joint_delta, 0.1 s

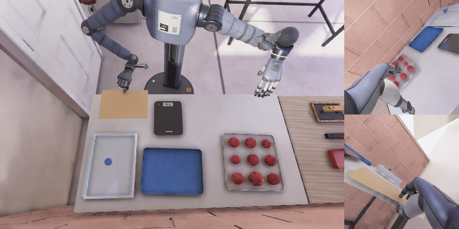R joints 27 57 -93 123 -65 -80 112, 425 -198 2, 77 1 -64, 64 2 77, 8, tips 15 29 124, 16 61 124, 6 44 73, -10 40 65, -21 39 59. L joints -21 71 65 115 84 -100 8, 364 505 301, 0 0 -100, -100 0 0, 96, tips 15 12 123, 21 -106 124, 4 -106 125, -13 -107 122, -28 -104 102. Torso joints 738. Base. Camera 924 190 1001, -39 -5 -92, -25 97 5

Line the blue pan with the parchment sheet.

R496503498503495497502499t500501500i500499501m500500501r500500500l500500500
